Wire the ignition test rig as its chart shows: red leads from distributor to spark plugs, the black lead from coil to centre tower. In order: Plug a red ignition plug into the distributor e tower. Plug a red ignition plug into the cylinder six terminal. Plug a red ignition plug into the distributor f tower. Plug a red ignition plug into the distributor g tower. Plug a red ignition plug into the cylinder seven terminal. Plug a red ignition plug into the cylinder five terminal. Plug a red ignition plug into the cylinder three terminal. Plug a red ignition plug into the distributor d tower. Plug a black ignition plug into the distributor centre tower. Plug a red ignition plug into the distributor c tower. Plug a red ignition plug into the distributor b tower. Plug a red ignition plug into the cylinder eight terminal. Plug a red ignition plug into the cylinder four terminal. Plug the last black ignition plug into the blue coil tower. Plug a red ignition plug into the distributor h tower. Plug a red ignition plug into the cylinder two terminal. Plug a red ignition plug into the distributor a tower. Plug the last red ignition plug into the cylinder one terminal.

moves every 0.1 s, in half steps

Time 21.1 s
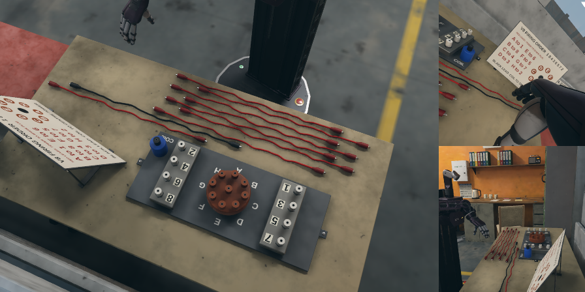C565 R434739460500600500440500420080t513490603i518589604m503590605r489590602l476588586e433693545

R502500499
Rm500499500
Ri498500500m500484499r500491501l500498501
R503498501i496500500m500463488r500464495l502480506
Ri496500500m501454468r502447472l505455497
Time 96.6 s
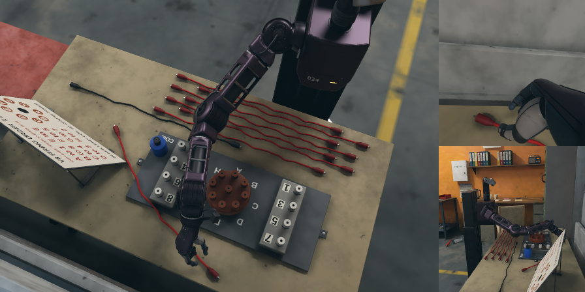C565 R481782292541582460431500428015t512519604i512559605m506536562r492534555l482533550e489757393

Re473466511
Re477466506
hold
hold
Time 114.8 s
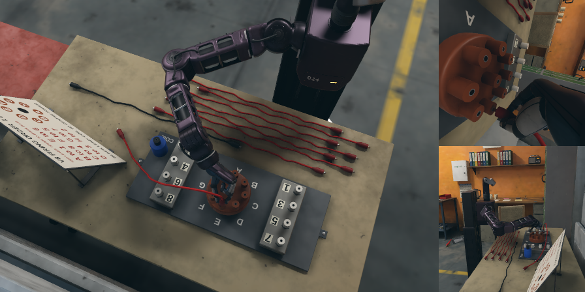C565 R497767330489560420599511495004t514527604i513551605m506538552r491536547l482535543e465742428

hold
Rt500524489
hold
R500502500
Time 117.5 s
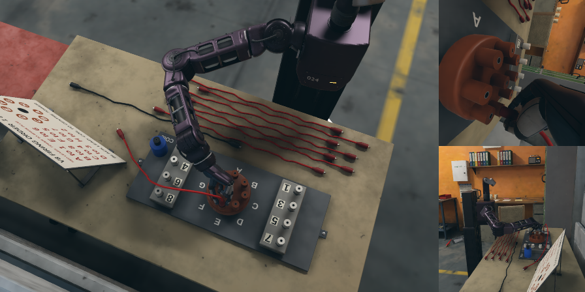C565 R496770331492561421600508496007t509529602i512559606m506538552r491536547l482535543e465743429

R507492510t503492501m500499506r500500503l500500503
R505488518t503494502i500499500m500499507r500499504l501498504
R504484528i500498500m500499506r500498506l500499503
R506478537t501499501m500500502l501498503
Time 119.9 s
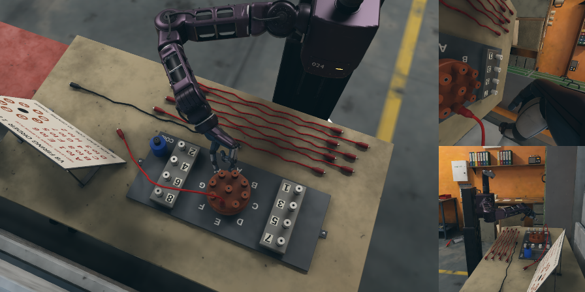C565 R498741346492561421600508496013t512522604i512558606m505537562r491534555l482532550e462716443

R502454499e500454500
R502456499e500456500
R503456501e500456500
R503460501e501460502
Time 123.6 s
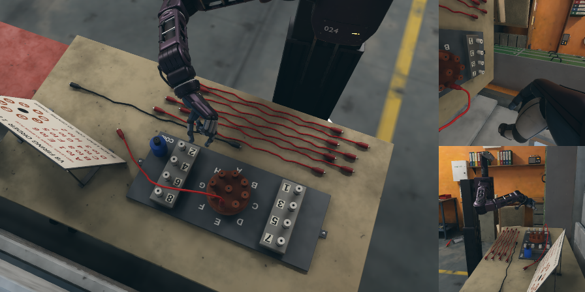C565 R481717354475559423595498468015t512520604i513559605m505537562r491534555l482532550e470702456

R422558549496554486500
R430554549497556488500
R438550548498556487500e545536557
R446550546498556487500
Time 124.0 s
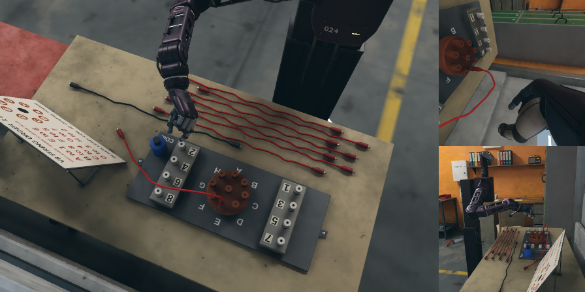C565 R466728365454561436575488435015t512520604i513559605m505537562r491534555l482532550e479712469

R452548544498556489500
R458548545498556489500
R462546544499556488500
R464546543501556490500
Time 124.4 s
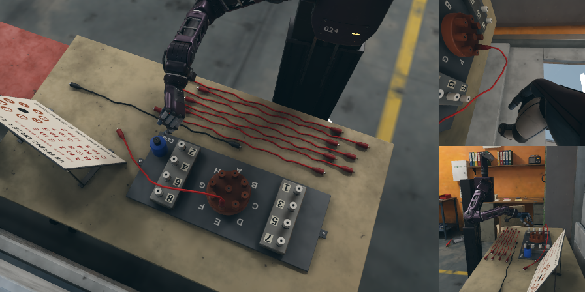C565 R456738375438565456544482412015t512520604i513559605m505537562r491534555l482532550e492723475

R466544542501558490500
R466546542502558492500e586570464
R467546541503556491500e583564454
R468546538503556491500
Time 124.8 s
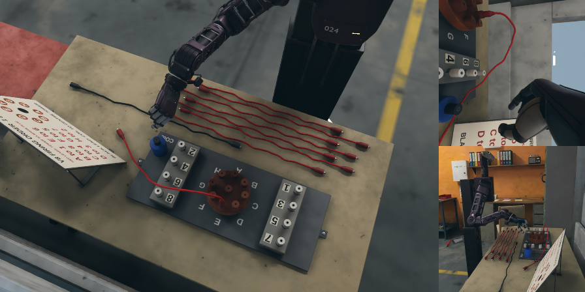C565 R448747385431570483506482402015t512520604i513559605m505537562r491534555l482532550e508736470

R468548538504556492500
R467548537504556492500
R466550535507556493500
R463550532507556493500e527520432
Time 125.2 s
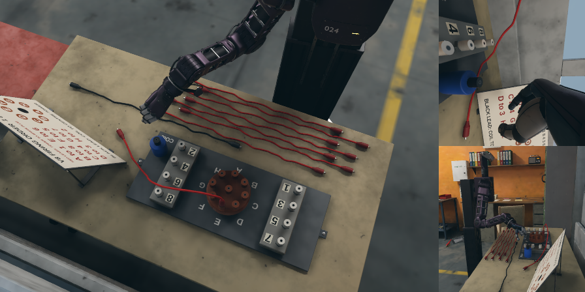C565 R440757395434574513467487406015t512520604i513559605m505537562r491534555l482532550e520744458

R460552527507556493500e502510441
R453552524507556493500e485504438
R443554512510556493500e477500415
R434558498510556493500e465490391
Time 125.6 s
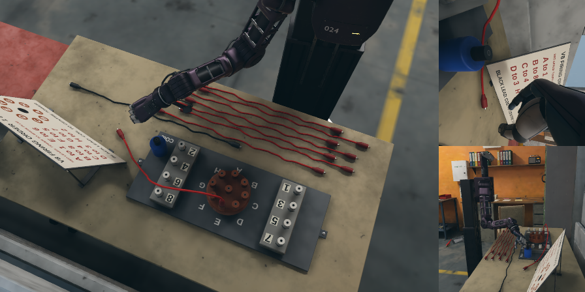C565 R429769401448575541433495426015t512520604i513559605m505537562r491534555l482532550e519746445

R429554480508552494500
R428548464508546494500
R440532453505530497500
R456518452502514499500
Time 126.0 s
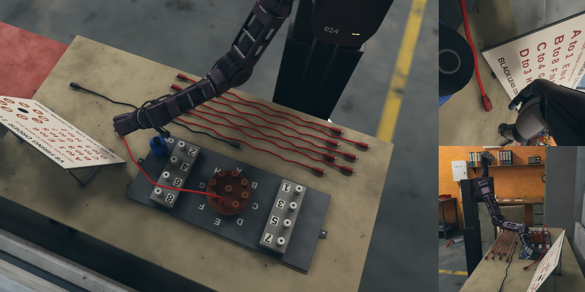C565 R416779396465574557415501447015t512520604i513559605m505537562r491534555l482532550e508739424

R476506463
R491498479
hold
hold
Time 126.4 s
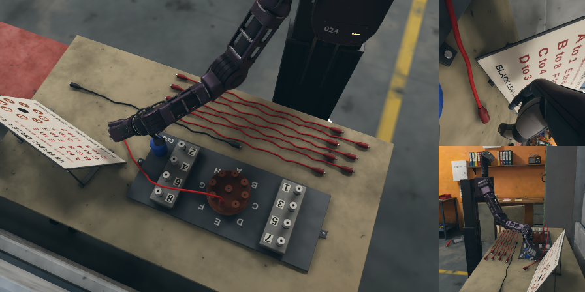C565 R414779393465574557415500447015t512520604i513559605m505537562r491534555l482532550e503735419

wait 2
R503502501
R503506505
R503512508
R502518506
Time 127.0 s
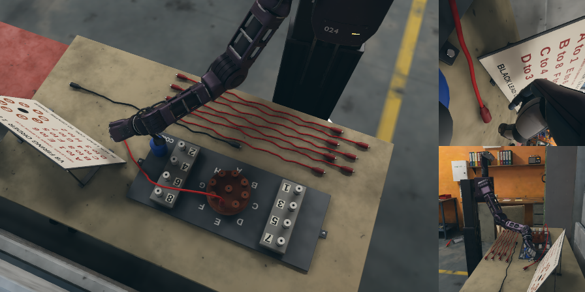C565 R414780393465574557415500447015t512520604i513559605m505537562r491534555l482532550e503735419

R500522507
R500526507
R502528506
R503526508
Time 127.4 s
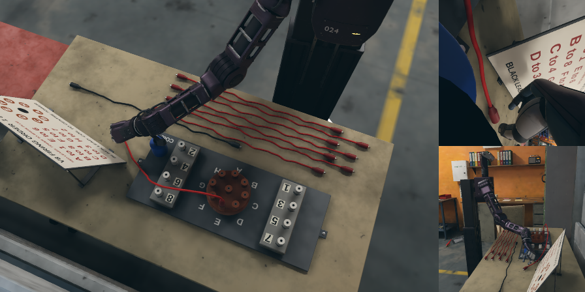C565 R414785394466576556415501447015t512520604i513559605m505537562r491534555l482532550e502735419

R502530511
R500530514503498505500
R496502501500500500500
hold
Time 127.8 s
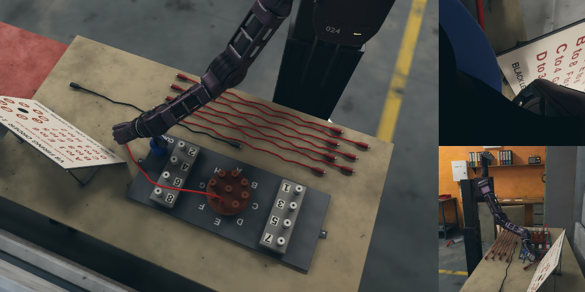C565 R415788394466576556416502446015t512520604i513559605m505537562r491534555l482532550e502735419

R497500502
R498498504501502502500
R498500504
hold
R501500504
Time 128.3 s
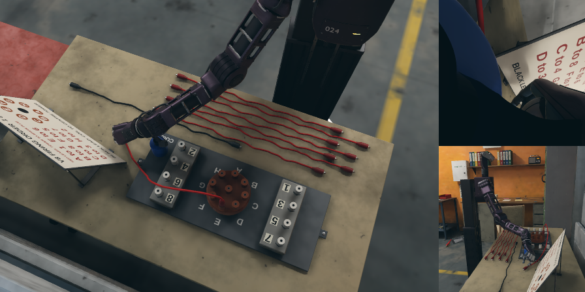C565 R415787394466576556416502447015t512520604i513559605m505537562r491534555l482532550e502735419

R502498503
R504498502
R503494501
R504486499
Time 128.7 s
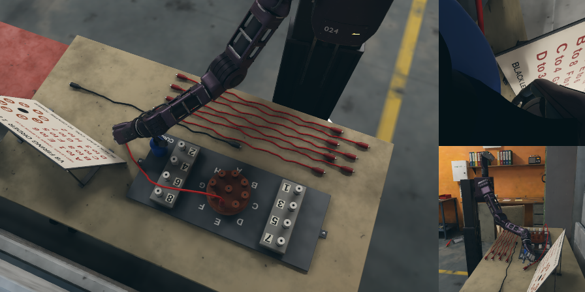C565 R415787394466576556415502447015t512520604i513559605m505537562r491534555l482532550e503735419

R506476498
R506470501493498497500
R499470503487496492500
R491476508478494486500
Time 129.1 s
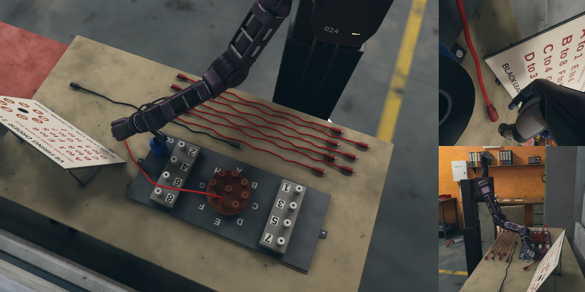C565 R415782394468580551416502445015t512520604i513559605m505537562r491534555l482532550e504736421

R483486514471492481500
R481496515468490481500
R484508513471490481500
R491522508477492487500
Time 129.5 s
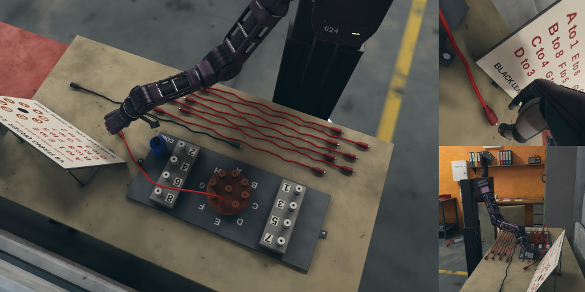C565 R412783396477592531420501440015t512520604i513559605m505537562r491534555l482532550e500735426

R498530504484496491500
R503534501492498496500
R503532501
R503526501
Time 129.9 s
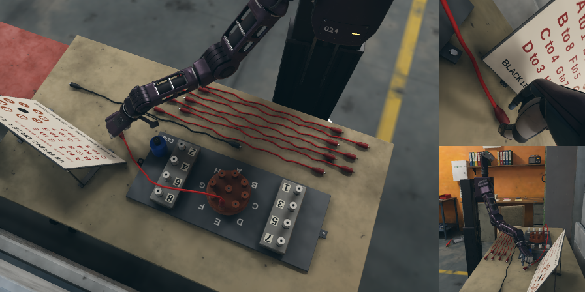C565 R412790396480594526421501439015t512520604i513559605m505537562r491534555l482532550e498734428

R503520501
R503512501
R502506499
R502502499
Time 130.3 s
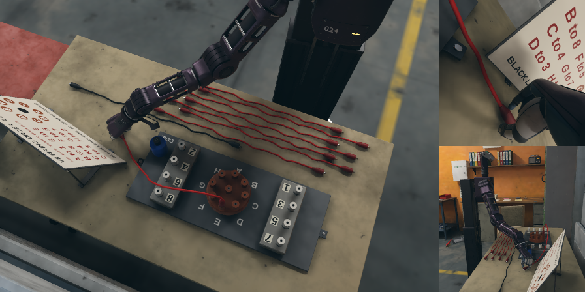C565 R412792396480594526421500439015t512520604i513559605m505537562r491534555l482532550e497734427

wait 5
R504498499
hold
hold
hold
Rt500505500i500495500
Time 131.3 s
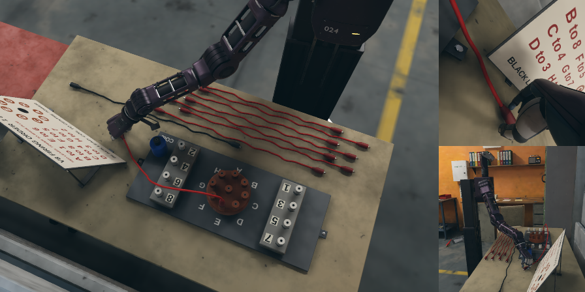C565 R412792396480594526421500439015t512520604i513559605m505537562r491534555l482532550e497734427

hold
Ri500495500
Rt500504500i500494500
hold
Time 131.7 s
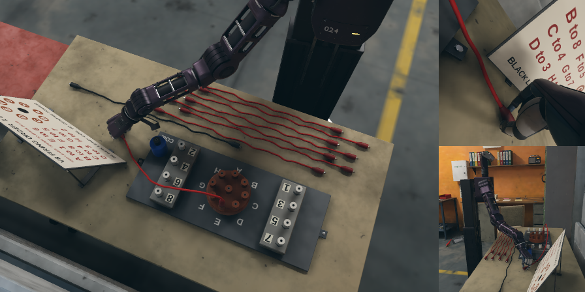C565 R412792396480594526421500439007t512525604i513553606m505537562r491534555l482532550e497734427

Rt500504500
Rt501503499i501495498l500500499
Rt501507498i502491497m500500497r500500497l500500498
R503500501500496500500
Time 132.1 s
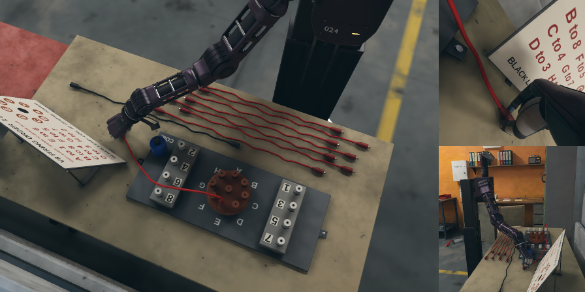C565 R412792396480594526421500439006t513525604i513551605m505537562r491534555l482532549e497734427

R503498501500486500500t501509498l501500498
R505498504500478500500m500500497r500500498l501501498
R506498506502470503500r500500498
R507500507506468508500t500507498m500500497r500500498l500500498
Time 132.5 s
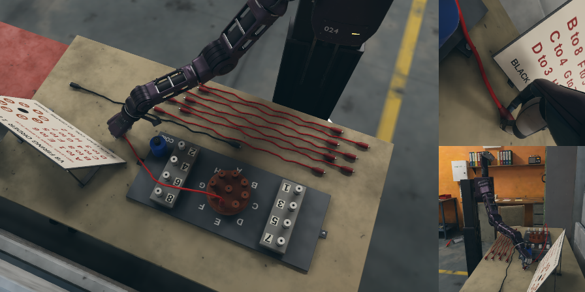C565 R412792397476594524430500428005t513526605i514551605m505537558r492534552l483533547e497735432

R509500506511468512500
R509500506514470517500m500500498r500500498l500500498
R508500504516474523500
R509502503517480529500t501508498m500500498r500501498l500501499
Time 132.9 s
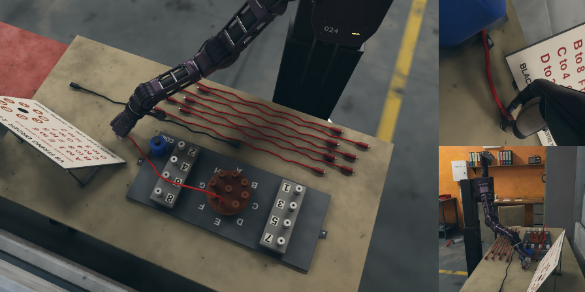C565 R413792398460588525447500415005t513526604i514551605m505537555r492534550l482533545e499737438

R508502502518484531500
R508502502517490529500
R506504501515494526500
R504502499512498521500
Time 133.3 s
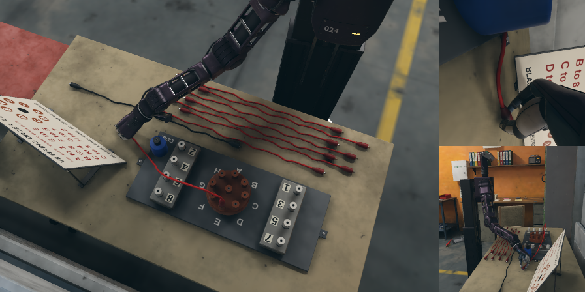C565 R414792398441575531454500411005t513526604i514551605m505537554r492535548l482534544e504740438

R503500498507500514500
R503500498
R502500499502500503500
hold
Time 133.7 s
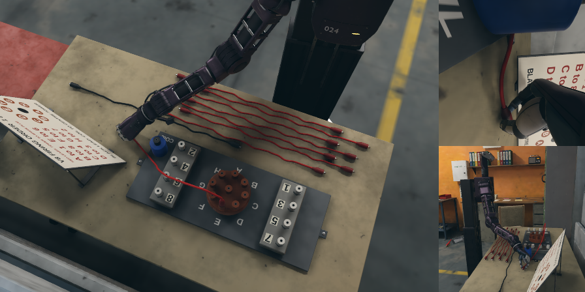C565 R414792398436569533454500411005t513526604i514551605m505537554r492535548l482534544e507741436

hold
hold
R502498499t502514495i501486495m500500501r500501500
R502492499t503523491i503478491l500501500
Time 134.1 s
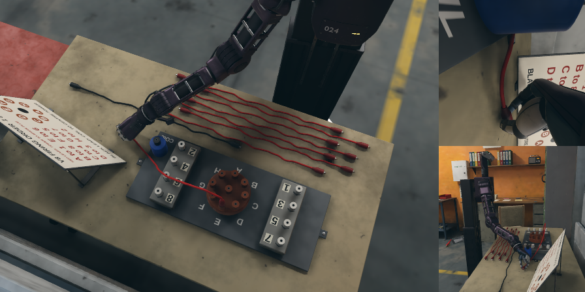C565 R414792398436569533454500411005t513527604i513551605m505537554r492535548l482534544e507741436

R502480499499500498500t504526488i505475488m500501500r500501499l500501499
R503460498494502494500t503526489m500501499
R507440496488504489500i504475488e499500517
R514428493479508480500m500500499
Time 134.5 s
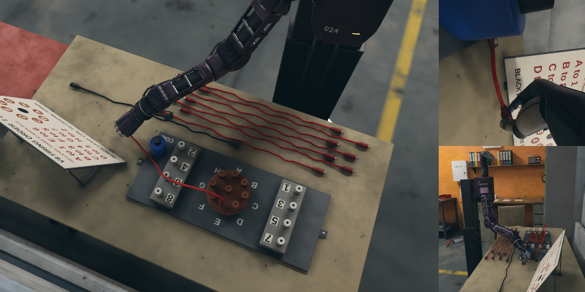C565 R415784398441575530452498412004t513527604i513550605m505538554r492536548l482535543e507741439

R525424491471510471500
R534432487465510466500
R539442483464510464500
R540452481463512462500
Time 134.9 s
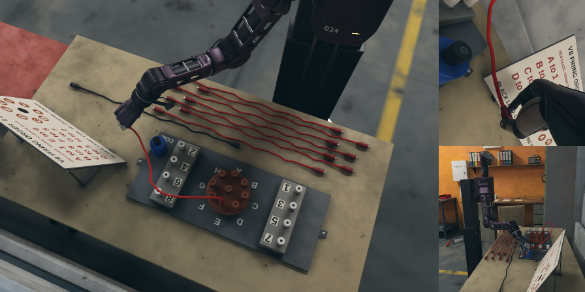C565 R422771394462591514444490417004t513527604i513550605m505538553r492536548l482535543e507741441

R542458477462512461500
R543464474462512461500
R542468472462512461500
R540472471462514461500
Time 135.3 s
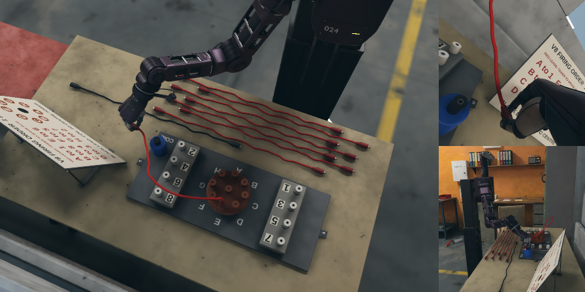C565 R431765389489599491434486426004t513527604i513550605m505538553r492536548l482535543e508741438

R542474469463514460500e502500492
R543476464463512460500e497500509
R540478463464512461500e496500519
R540484459463512462500e499500517
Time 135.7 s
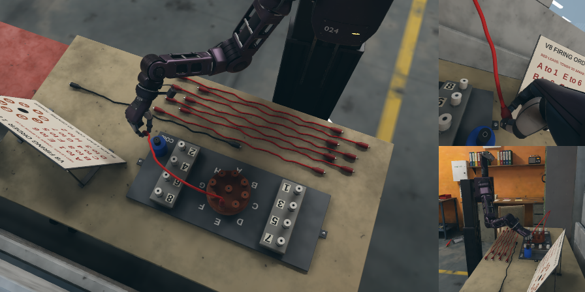C565 R440760381515593466424489436004t513527604i513550605m505538553r492536548l482535543e508742438

R539488454462512461500e502500513
R537494447462512461500e502502506
R534500436464512461500e508504487
R533510427468512466500
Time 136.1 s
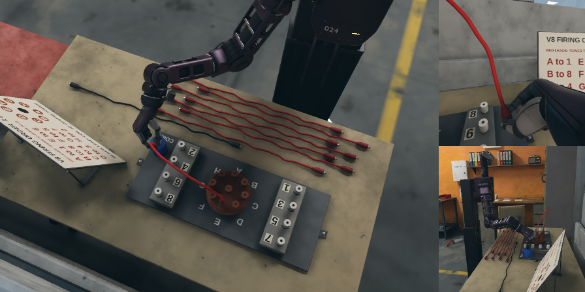C565 R448759369534575443417496445004t513527604i513550605m505538553r492536548l482535543e509742439

R533518420474510472500
R530518430482506481500
R524514446488504489500
R514508471494502494500
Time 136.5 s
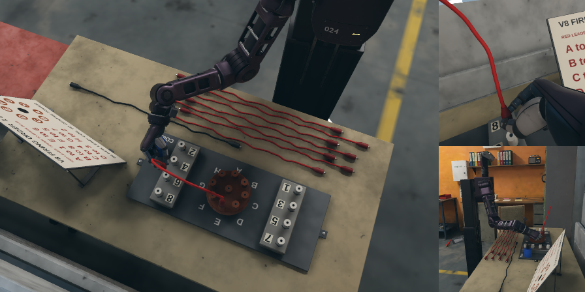C565 R453762356540563434414500448004t513527604i513550605m505538553r492536548l482535543e513743430

hold
R503500501
hold
hold
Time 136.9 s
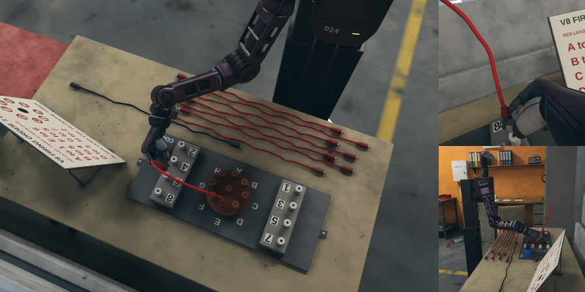C565 R454762355541562433414501449004t513527604i513550605m505538553r492536548l482535543e514743429

hold
hold
hold
hold
hold
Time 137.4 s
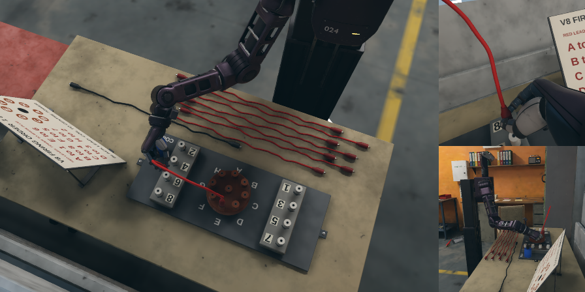C565 R454762355541562433414501449004t513527604i513550605m505538553r492536548l482535543e514743429

R502508499494500502500
R501516502487500506500
R501524502484500506500
R501526502484500506500
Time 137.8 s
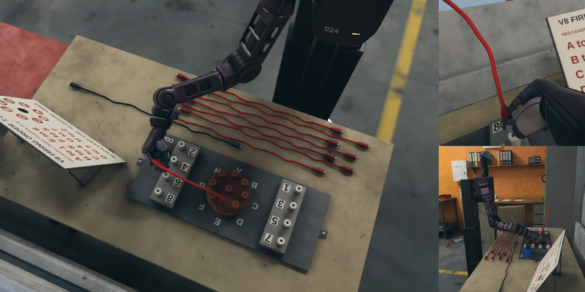C565 R454765355539558429414495449004t513527604i513550605m505538553r492536548l482535543e515743430

R501526502489502505500
R501522502
R503518501498500501500
R502514499
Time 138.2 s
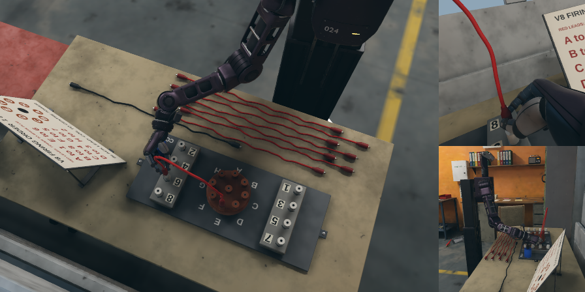C565 R454770355538555426414491449004t513527604i513550605m505538553r492536548l482535543e516744430

R502508499
hold
hold
R503504501t503532483i506469482r500501499
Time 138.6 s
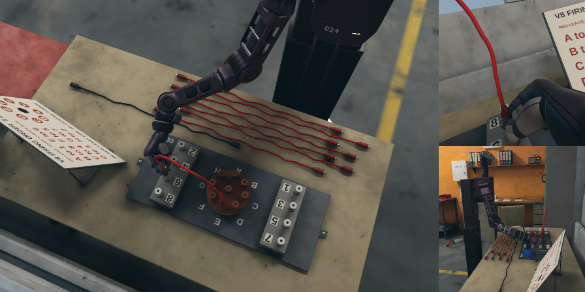C565 R454771355538555426414491449004t514527604i513550605m505538553r492536548l482535543e516743430

R504508499t504533482i507467481
R504514499t504533482i507467480
R506520498
R507524500
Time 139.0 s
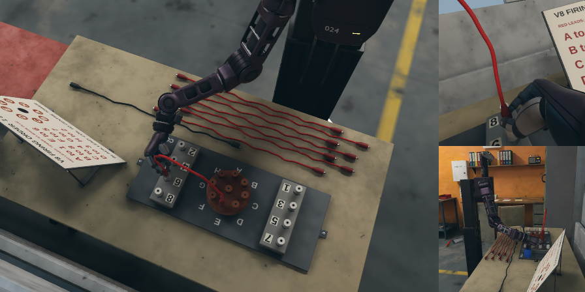C565 R454772355538555425414490450003t515528604i513551605m505538553r492537547l482535543e515743430

R509526499
R509524499
R509520499t499530484
R509518499
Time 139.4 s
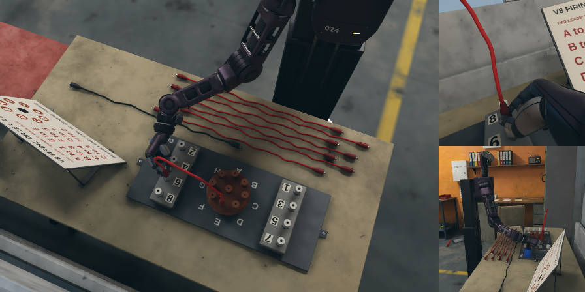C565 R454774355537554425414489450002t517530603i513552606m505538553r492537547l482535543e516743430

hold
hold
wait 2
Rt498530484i507465479
R505512497t498516494i503480492
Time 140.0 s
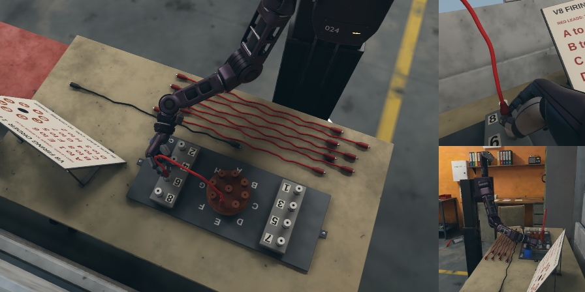C565 R454774355537554425414489450002t517530603i513552606m505538553r492537547l482535543e516743429

R501502497t501500500i500499500
R498496497t500498500i500502500
Rt500497500i500504500
R499494498t498495500i500505500m500500502r500500501l500500501
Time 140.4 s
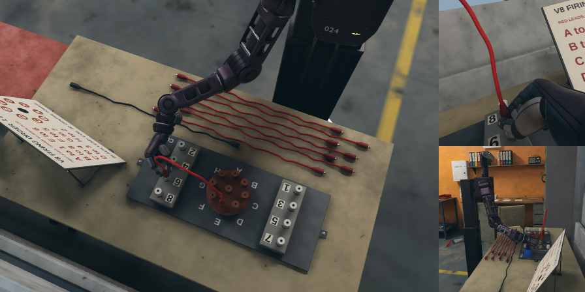C565 R453774355538555426414491449008t517525604i513554606m505538553r492537547l482535543e515743430

R497490507t497495500i500504500m500501503r500498505l500499503
R494484513t496496501m500499505r500499503l500499502
R493478522t497498501m500499503r500498505l501499504
R488470529502500503500t498500500m500498504r500500503l500500503
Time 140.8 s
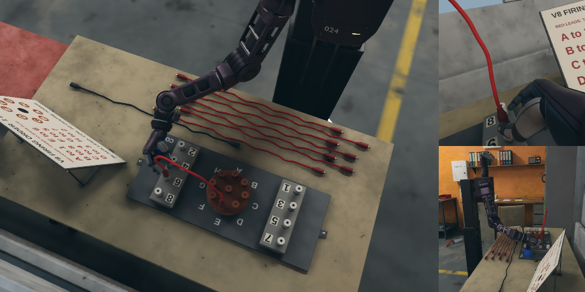C565 R452771357538555426414491449014t514520605i513558606m505537558r492535551l482534546e515743431

R487466538506498508500t499501500i500499500m500500504
R490464545511496512500m500500504r500500502l500500501
R493462555517494518500r500499502l501499502
R500468560523492523500
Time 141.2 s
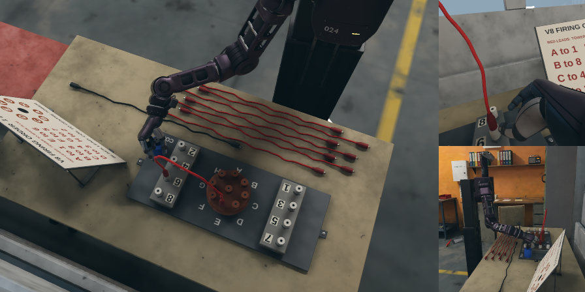C565 R449764367534563431416487447013t513521605i513557606m506536562r492534555l482533549e513744439

R508478559526490528500e505502547
R515488555528490532500
R520496552531490535500
R524504551533490535500
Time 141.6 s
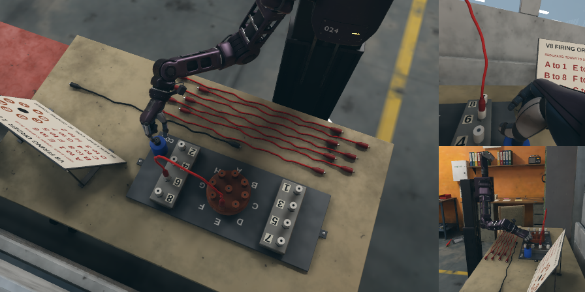C565 R451762379522582447424481438013t513521605i513557606m506536562r492534555l482533550e515744449

R526508550533490535500
R528510549532488534500
R529512548533488535500
R529514548533490535500e522490562
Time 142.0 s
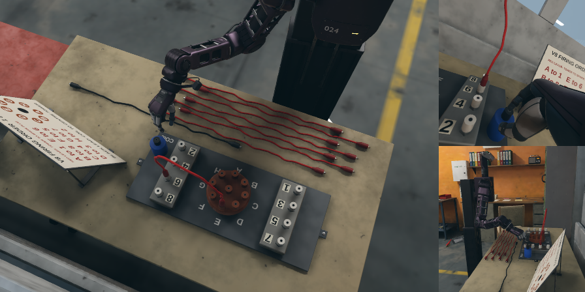C565 R455764390503595468434478428013t513521605i513557606m506536562r492534555l482533550e521744459

R531516547536490536500e521486568
R531518547535490534500e518480570
R533520545533490535500e523480564
R533520545533490535500e522478562
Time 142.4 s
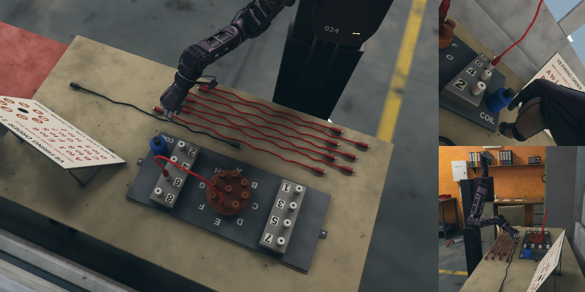C565 R460768401479597491444481419013t513521605i513557606m506536562r492534555l482533550e525741473

R533520545535490534500e521474560
R531522547535490534500e519472557
R532524548533490535500e521472553
R533526550532492534500e525472548
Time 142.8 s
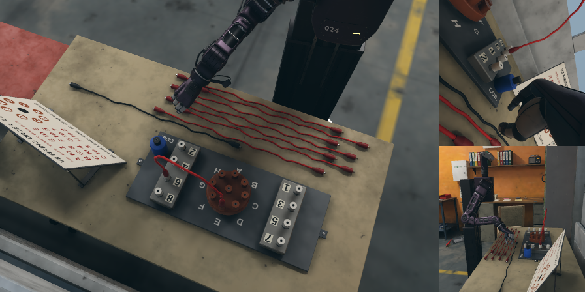C565 R466772411455589511454488412013t513521605i513557606m506536562r492534555l482533550e529736485

R534526552531492532500e526472543
R533526553529492529500e530474538
R532526551524494525500e532478534
R529520543521496520500e526478528
